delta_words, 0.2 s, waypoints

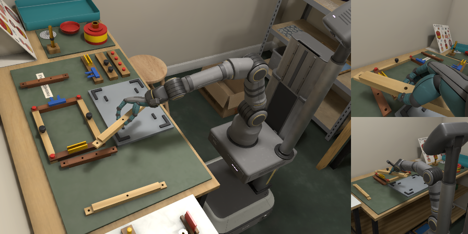R -79 849 800, -41 75 -52, -82 -5 57, 19, tips 13 22 105, 20 54 105, 6 54 105. Base. Camera 985, 9 71 70, 99 -13 0

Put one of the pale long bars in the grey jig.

R right 1 up 4 away 33 tipaway 1 ccw 12 tipleft 2 close 15t501515496i499493498m499493497 B500500500
